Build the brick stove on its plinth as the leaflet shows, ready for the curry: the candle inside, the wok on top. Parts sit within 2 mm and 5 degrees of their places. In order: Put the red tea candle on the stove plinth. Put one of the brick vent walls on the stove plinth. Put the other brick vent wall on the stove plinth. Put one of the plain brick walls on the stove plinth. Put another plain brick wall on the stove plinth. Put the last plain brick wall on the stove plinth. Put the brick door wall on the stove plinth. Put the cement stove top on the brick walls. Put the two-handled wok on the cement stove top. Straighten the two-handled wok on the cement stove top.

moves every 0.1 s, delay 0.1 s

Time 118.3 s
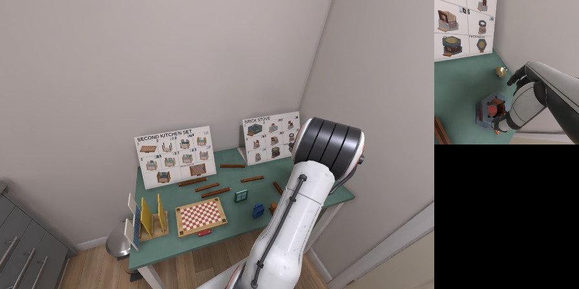C538 R625664416501600500574499567073t521502677i521631678m509562606r486557593l470555584e552548317

R525504541500509501500
R525505539500509499500
R522506536500509499500
R520507533501508498500
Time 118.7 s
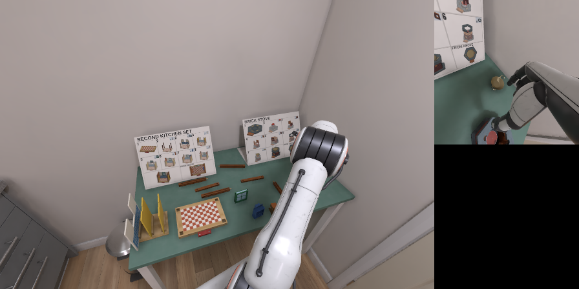C538 R635666433498600499583502556073t522502677i521631678m509562606r486557593l470555584e559563330

R521509530501508498500
R522511526501508498500
R525516521502507497500
R526520515502506497500
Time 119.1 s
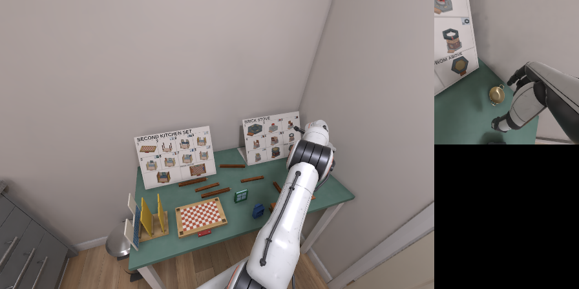C538 R645671444499600499588501547073t522502677i521631678m509562606r486557593l470555584e564581340

R519520508
R508516503
R502508500
hold
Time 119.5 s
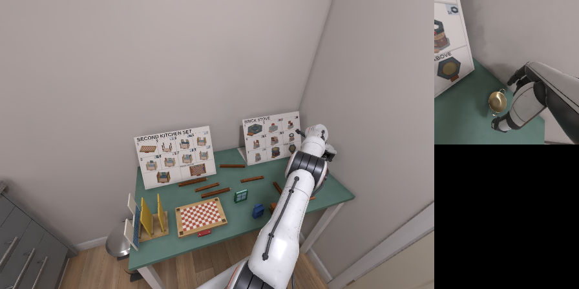C538 R650678447500600500590500544073t522502677i521631678m509562606r486557593l470555584e567591343

hold
hold
R499507500500501500500
R498514501
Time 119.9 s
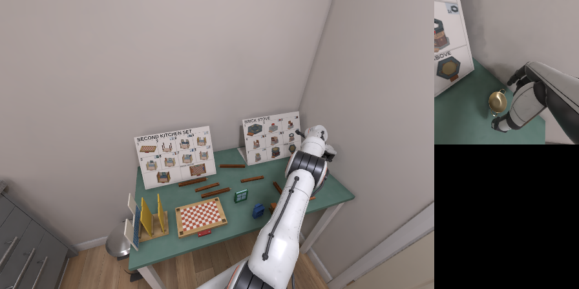C538 R650679447501600500590499544073t522502677i521631678m509562606r486557593l470555584e567591344

R498515501500501500500
R499509500
R500505499
R500505499
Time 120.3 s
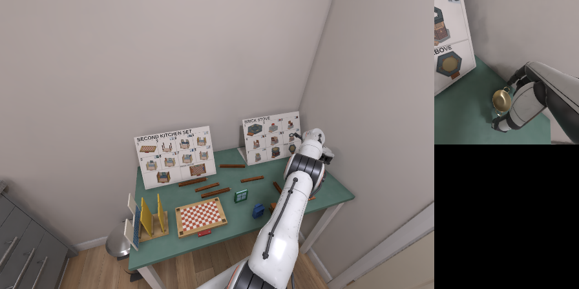C538 R650685448501600500590499543073t522502677i521631678m509562606r486557593l470555584e567594344

hold
hold
hold
hold
Rt500503500i500498500
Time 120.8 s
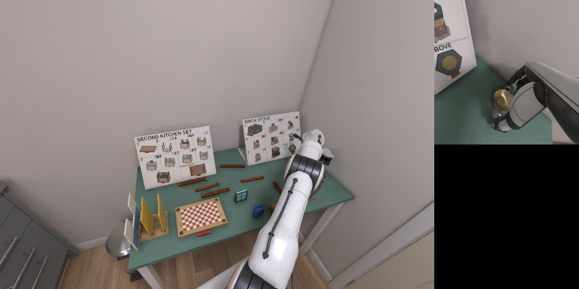C538 R650686448501600500590499543072t522502677i521631678m509562606r486557593l470555584e567595345

Rt500505500i500496500
Rt500505500i500496500
Rt500505500i500496500
Rt500505500i500496500
Rt500505500i500496500
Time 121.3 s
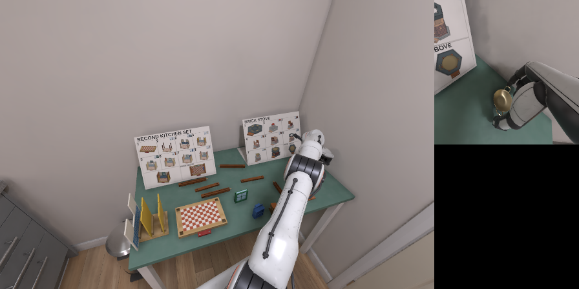C538 R650686448501600500590499543063t522509677i522625678m509562606r486557593l470555584e567595345

Rt500504500i500496500
Rt499500500i499500500
Rt500503500i500497500m500500498r500500499l500500499
Rm500500496r500500496l500501497
Rt500504500i500496500m500499495l500500496
Rt500504500i500496500m500500495r500500496l501501496
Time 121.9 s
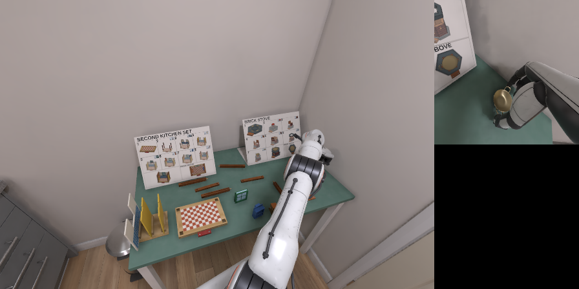C538 R650686448501600500590499543060t521511677i521624678m509561602r486557590l470556582e567595345

Rm500500496r499501497l500501497
Rm500501497r499501497
Rm500501498
R499498499
R499491499
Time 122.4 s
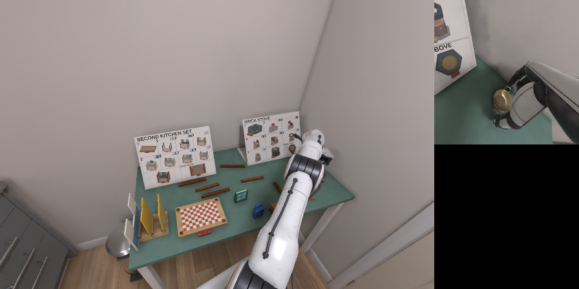C538 R650686448501600500590499543060t521511677i521623678m509562597r486558587l469557579e567595344

R498483498
R492471495
R484464490500501500500
R480463484500502500500
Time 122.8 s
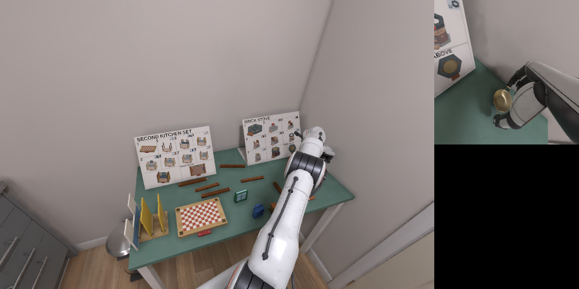C538 R648677446501600501591499542061t521511677i521623678m509563597r486558587l469557579e565584342

R479469477499503501500
R479477471499504501500
R479482468499505501500
R478486465499504501500
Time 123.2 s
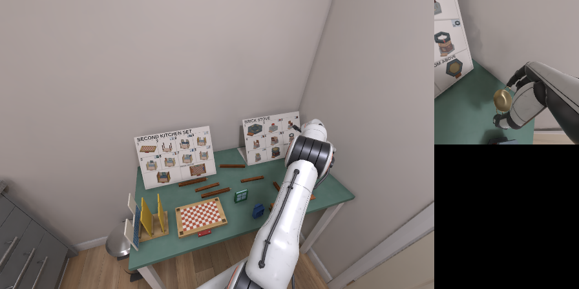C538 R639665436501600501593498538061t521511677i521623678m509562597r486558587l469557579e558565333

R476489463498504501500
R474492460498504501500
R474494459499504501500
R475500460499504500500
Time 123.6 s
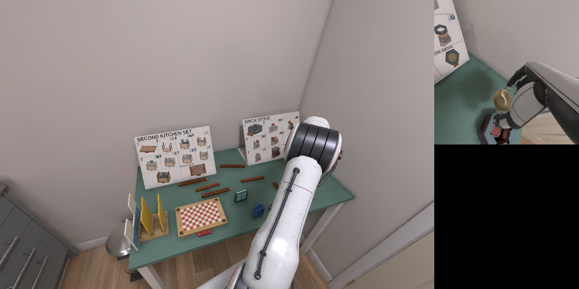C538 R629661420501600501595499532061t521511677i521623678m509562597r486558587l469557579e550550322

R477506463498503500500
R485512477
R494514491498501501500
R499510498
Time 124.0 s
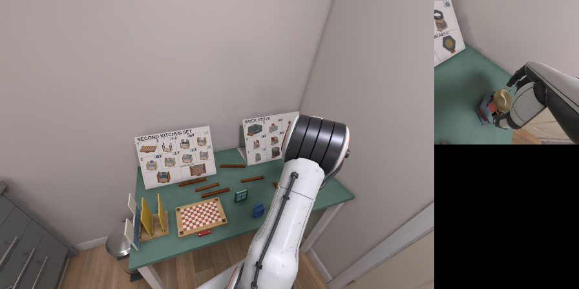C538 R621665408502600500596498529061t521511677i521623678m509562597r486558587l469557579e546546318

hold
hold
hold
R499506499498500500500
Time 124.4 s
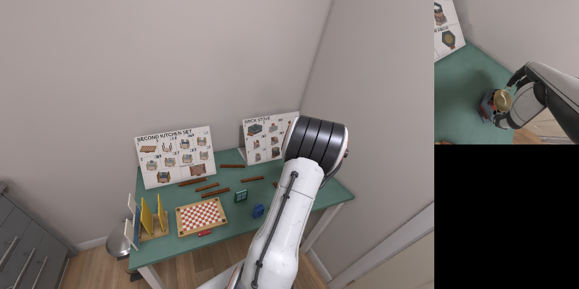C538 R621666408501600500596499528061t521511677i521623678m509562597r486558587l469557579e547546318

R498512500
R498512500499500500500
R499506499
R499502499
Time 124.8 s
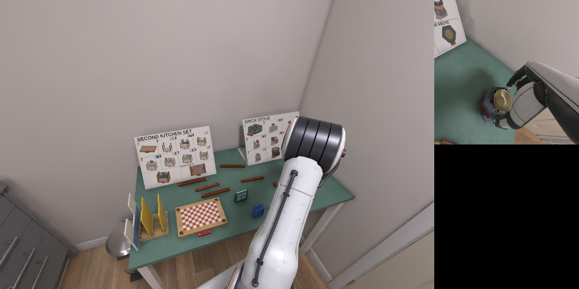C538 R621670408501600497596500528061t521511677i521623678m509562597r486558587l469557579e548548320

R499500499
hold
hold
R500500499
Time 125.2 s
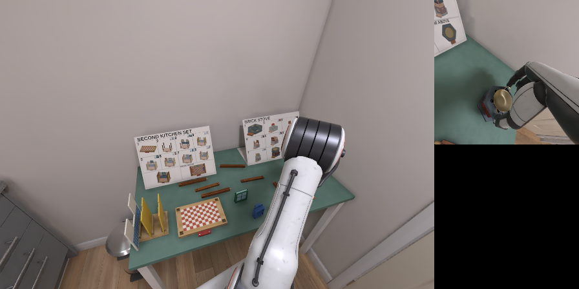C538 R621671408501600497596500528061t521511677i521623678m509562597r486558587l469557579e548548321

R500501499
R500501499
R500500499
hold
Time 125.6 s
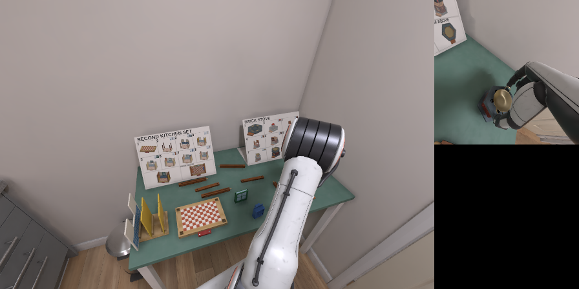C538 R621672408501600497596500528061t521511677i521623678m509562597r486558587l469557579e548549321

hold
R499499500t500503500
Rt500501500i500499500
Rt500499500i500501500
Rt500499500i500502500
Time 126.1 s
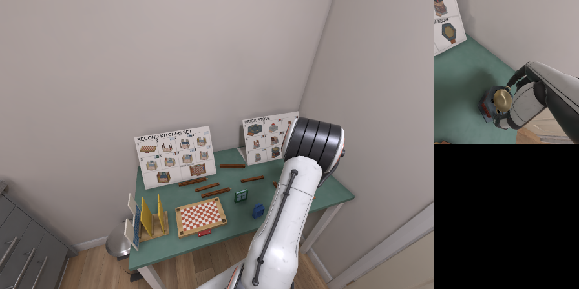C538 R621672408501600497596500528061t521511677i521624678m509562597r486558587l469557579e548549321

Rt500498500i500502500
Rt500497500i500503500
Rt500493500i500505500m500500501r500500501l500500501
Rt500493500i500505500m500499504r500500503l500500502
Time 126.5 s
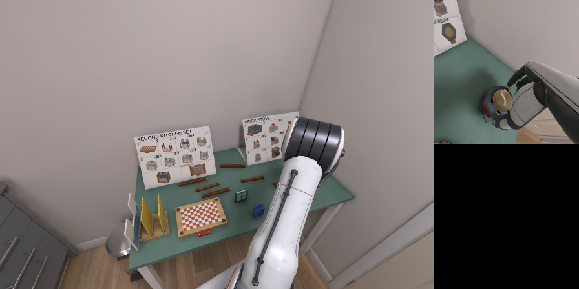C538 R621672408501600497596500528069t521505677i521629678m509562598r486558587l469557579e548549321

Rm500499506
Rm500500506r500500503l501500502
Rr500500503l501500502
Rm500500502r500500503l501500502
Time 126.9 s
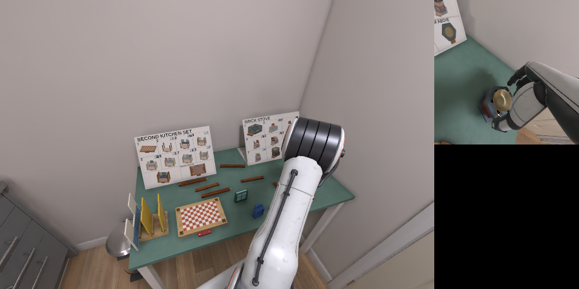C538 R621672408501600497596500528073t521502677i521631678m509562604r486558591l469557582e548549321

Rl500500502
Rr500499502l500499502
hold
R499498499l501499501
R499492499
R499484498
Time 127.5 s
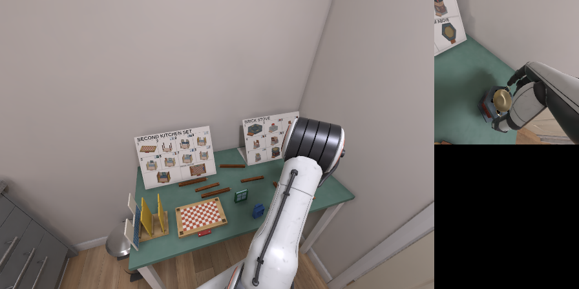C538 R621671408501600497596500528073t521502677i521631678m509562605r486557594l469556584e548549321

R498472498
R496463495501500501500
R491460488502500501500
R485463479
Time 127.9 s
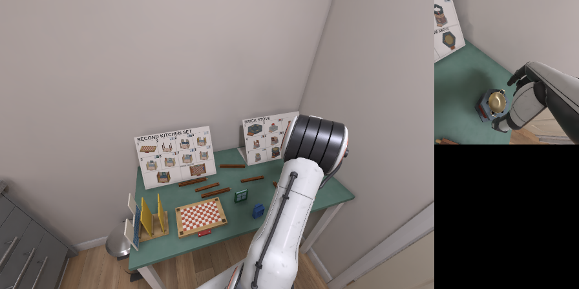C538 R620659407501600499596500528073t521502677i521631678m509562605r486557594l470555585e544542313

R481468474
R480474474
R485483479498500500500
R490490487497500500500
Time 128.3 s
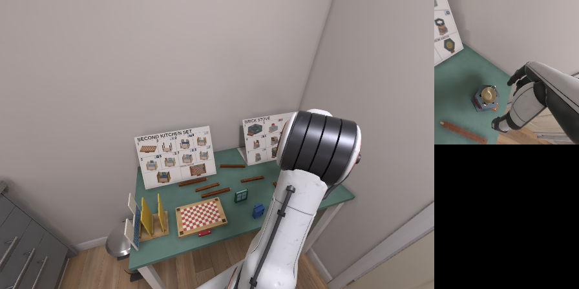C538 R612645396501600500596499528073t521502677i521631678m509562605r486557594l470555585e536535301

R495496494
hold
R499500499
hold
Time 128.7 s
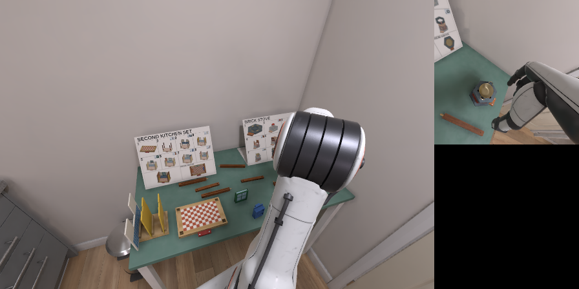C538 R611644394501600498596499528073t521502677i521631678m509562605r486557594l470555585e535535299

hold
hold
R503504504501500501500
R508509511502501501500
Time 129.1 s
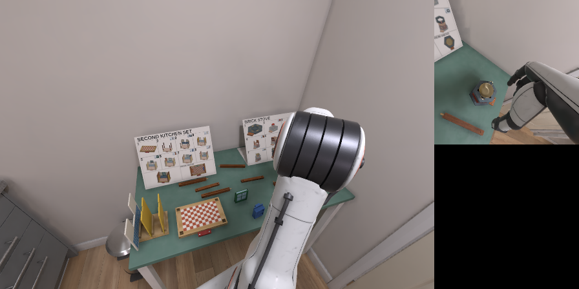C538 R612646396500600498596500528073t521502677i521631678m509562605r486557594l470555585e536535300

R515518519
R519526525501500499500
R519533525502499498500
R515534520502499496500
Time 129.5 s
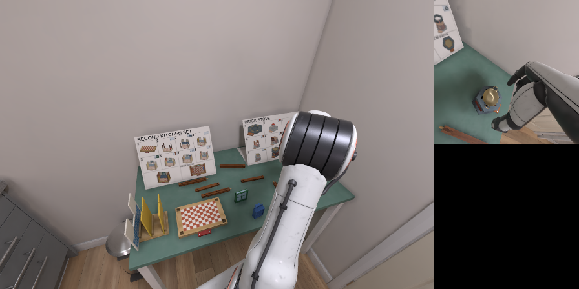C538 R618656405500600499596500528073t521502677i521631678m509562605r486557594l470555585e543542312

R508527510
R502518503502500498500
R500508500
hold
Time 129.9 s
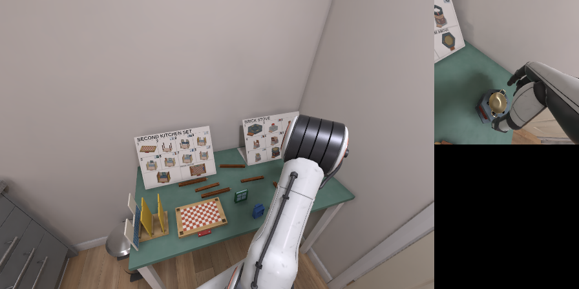C538 R621665408503600501596497528073t521502677i521631678m509562605r486557594l470555585e546546317

hold
hold
R499506499
R499513499
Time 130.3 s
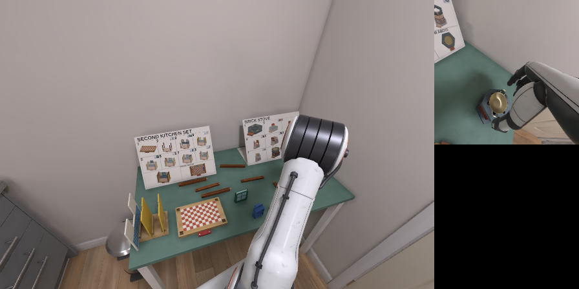C538 R621666408503600501596497528073t521502677i521631678m509562605r486557594l470555585e546546318

R499514499
R500510499
R500507499
R499504499
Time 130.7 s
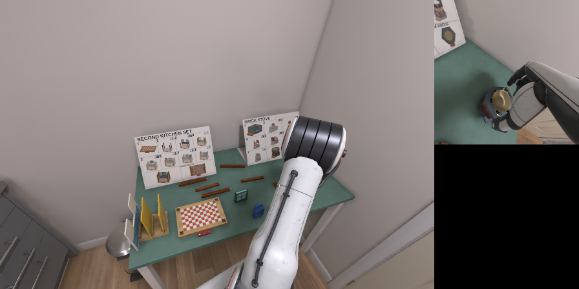C538 R621672408503600501596497528073t521502677i521631678m509562605r486557594l470555585e547548320

R499501499
R499500499
hold
hold
Rt500503500i500497500
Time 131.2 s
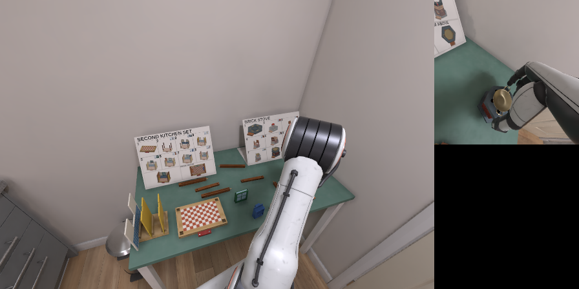C538 R621672408503600501596497528073t521502677i521631678m509562605r486557594l470555585e548548320

Rt500505500i500495500
Rt500505500i500495500
Rt500505500i500495500
Rt500505500i500495500
Rt500505500i500495500
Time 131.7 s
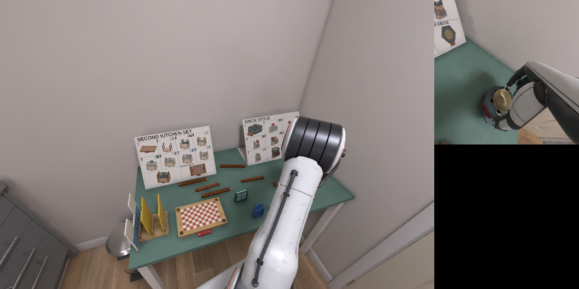C538 R621672408503600501596497528064t521508677i521625678m509562605r486557594l470555585e548548320

Rt500505500i500499500
Rt500502500i500498500
Rt500503500i500495500m500500497r500501497l500500498
Rm500500496r500500496l501500496
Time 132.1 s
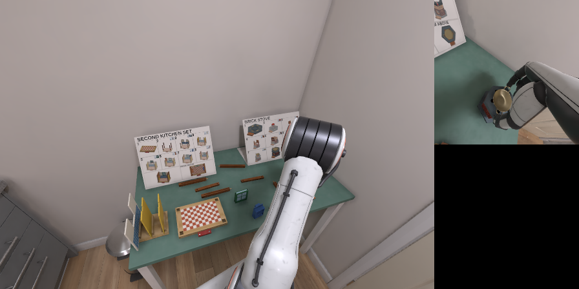C538 R621672408503600501596497528061t521510676i521623678m509562605r486557594l470555584e548548320

Rt500504500i501494500m500500495r500500496
Rm500500496r500500496l501501497
Rm500500496r500501497l500501497
Rr500501497
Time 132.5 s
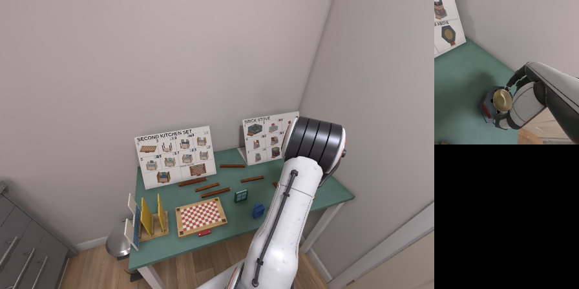C538 R621672408503600501596497528060t521510676i521622678m509562599r486557588l470556580e548548320

R499497499
R499496499
R500495499500500501500
R500496499499500502500
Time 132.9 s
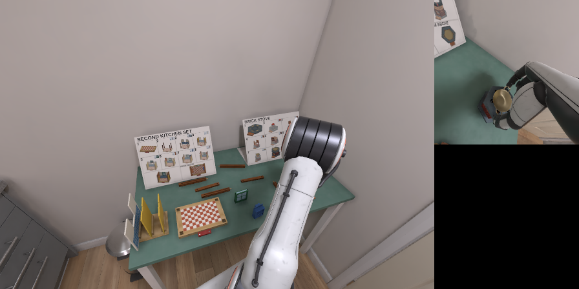C538 R621672408503600501596497528061t521510676i522622678m509562597r486558586l470557578e547548320

hold
R500498500500500501500
hold
hold
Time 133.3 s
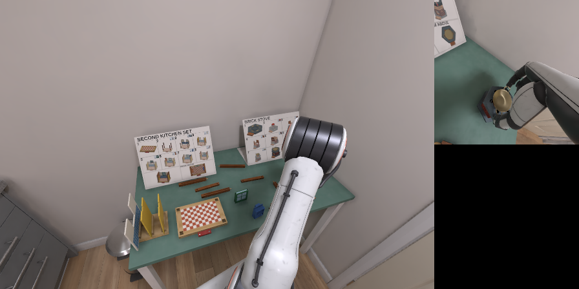C538 R621671408501600500596499528061t521510676i522622678m509562597r486558586l470557578e548548320

hold
hold
R499499498
hold
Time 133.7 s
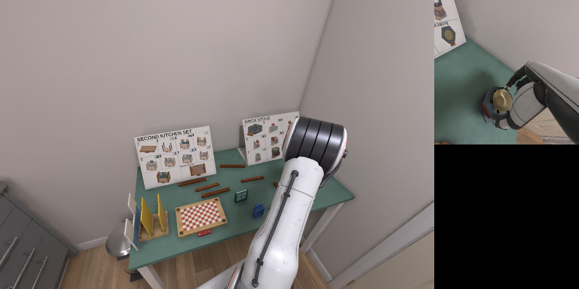C538 R621671408501600500596499528061t521510676i522622678m509562597r486558586l470557578e548548320

hold
hold
R499499499498500500500
R499500500496500500500
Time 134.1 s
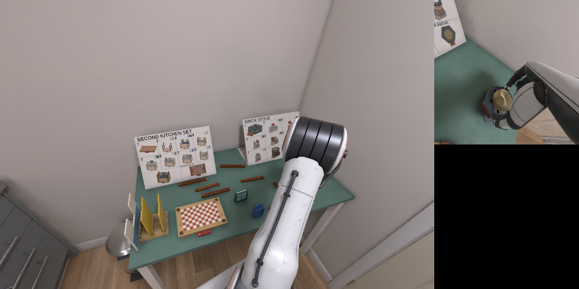C538 R621671408501600499596500528061t521510676i522622678m509562597r486558586l470557578e548548320

R500501500
R500501500
hold
Rt501504500i499496500r500501499
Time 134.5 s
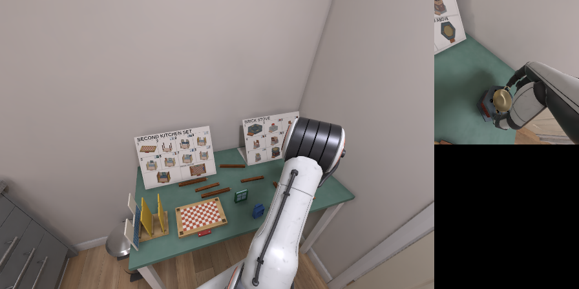C538 R621672408501600497596500528061t521510676i522622678m509562597r486558586l470557578e548549321

hold
hold
R500500499
hold
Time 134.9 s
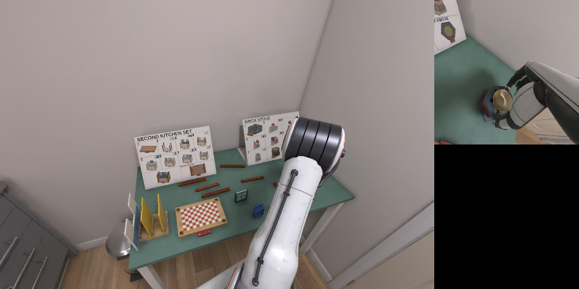C538 R621672408501600497596500528061t522510676i520622678m509562597r486559586l470557578e548549321

R499500499
R499500499
R500500500
hold
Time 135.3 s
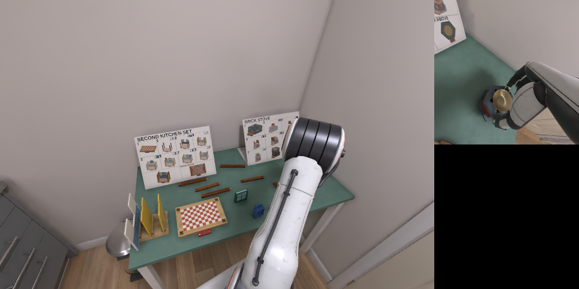C538 R621672408501600497596500528061t522510676i520622678m509562597r486559586l470557578e549549321

R500499499
hold
hold
hold
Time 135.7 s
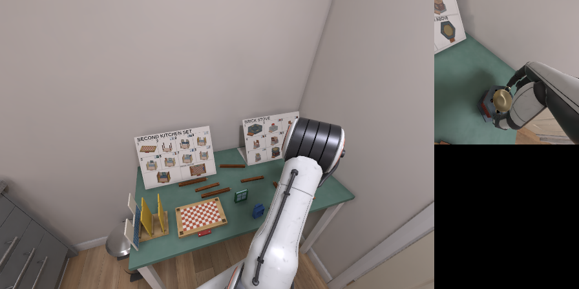C538 R621672408501600497596500528061t522510676i520622678m509562597r486559586l470557578e549549321

hold
Rt499505500i501496500
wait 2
Rt500502500i500498500
Rt501500500i499500500
Rt501499500i500501500
Rt501498500i500502500
Rt500498500i500502500
Rt500497500i500503500
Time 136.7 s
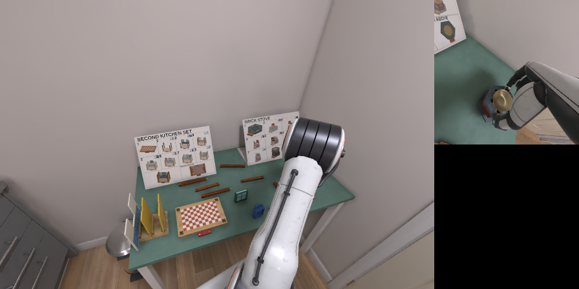C538 R621672408501600497596500528064t522507676i521624677m509562597r486559586l470557578e549549321

Rt499493500i500508500m500500503r500500503l500500502
Rt499494500m500500506
Rm500500506r499501504l500500504
Rt500499500i501501500m500500505r500500503
Rr500500503
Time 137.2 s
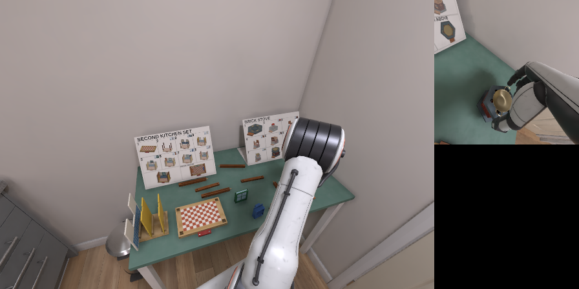C538 R621672408501600497596500528074t521501676i521632678m509562603r486559590l469556581e549549321

Rl501500502
Rt500501500r500499502
Rl501499501
Rr500499502l500499501
R499495500
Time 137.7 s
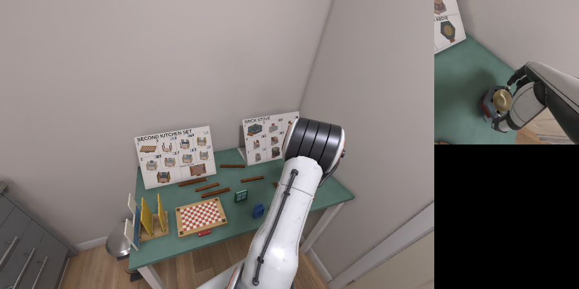C538 R621672408501600497596500528073t521502676i522632678m509561605r486557593l470556584e549549321

R499489500
R499478499
R498466497501500500500l501500500
R494460491502500500500
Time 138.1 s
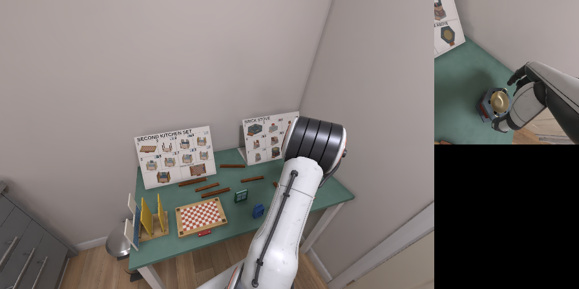C538 R621664408501600498596500528073t521502676i522632678m509561605r486557594l469555585e546546318

R487461483502501501500
R482466477
R480471474
R482478476498499500500
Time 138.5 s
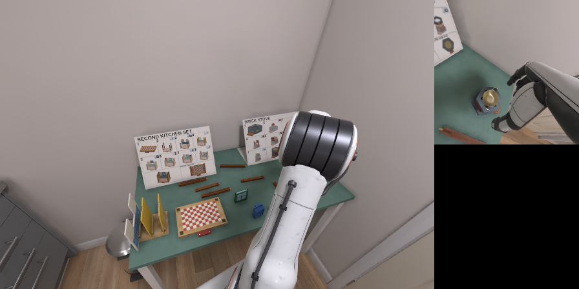C538 R614648399501600500596499527073t521502676i522632678m509561605r486557594l470555585e539537304

R487486483497499500500
R493494490497499500500
R497498496
hold
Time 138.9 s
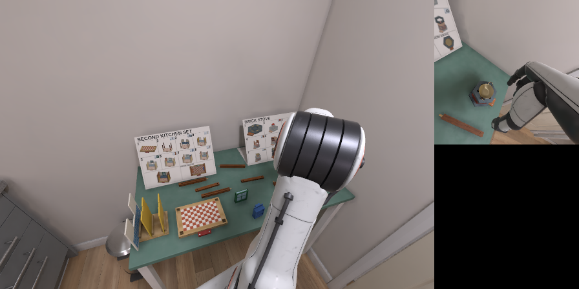C538 R611645394502600497596499529073t521502676i522632678m509561605r486557594l470555585e535535300

hold
hold
hold
hold
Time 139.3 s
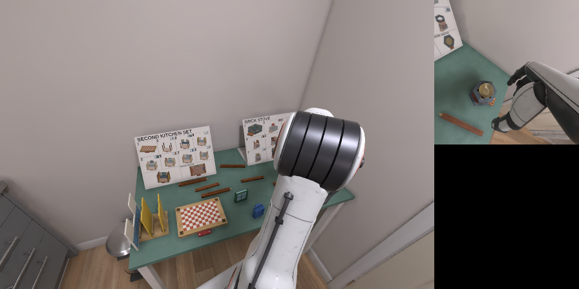C538 R611645394501600497596500529073t521502676i522632678m509561605r486557594l470555585e536535300

hold
hold
hold
hold
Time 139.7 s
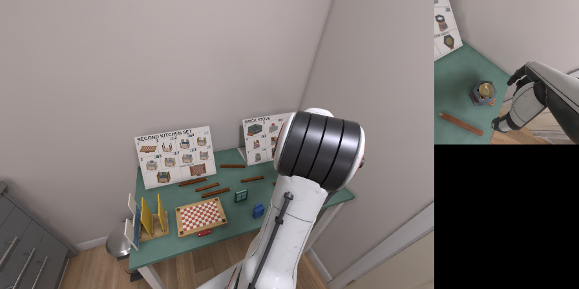C538 R611645394501600497596500529073t521502676i522632678m509561605r486557594l470555585e536535300

hold
hold
hold
hold
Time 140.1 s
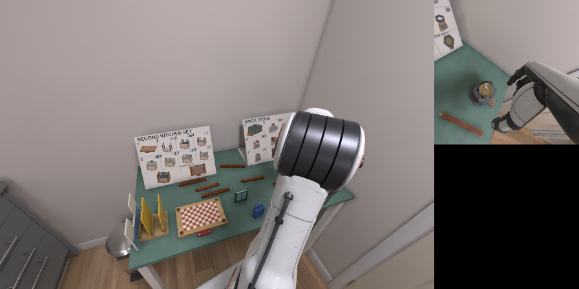C538 R611645394501600497596500529073t521502676i522632678m509561605r486557594l470555585e536535300

done
